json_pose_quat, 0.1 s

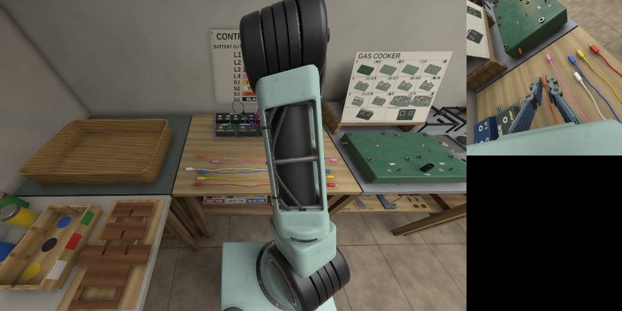R 481 -218 85, -3 -69 -72, -96 23 -17, 12. Base. Camera -3 134 565, 65 0 -76, -1 -100 0
{"arm": {"position": [0.481, -0.218, 0.085], "rotation": [0.234, 0.551, -0.747, 0.289], "gripper": 0.012}, "base": [0.000, 0.000, 0.000]}

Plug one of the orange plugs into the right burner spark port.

{"arm": {"position": [0.496, -0.199, 0.100], "rotation": [0.190, 0.514, -0.792, 0.270], "gripper": 0.000}}
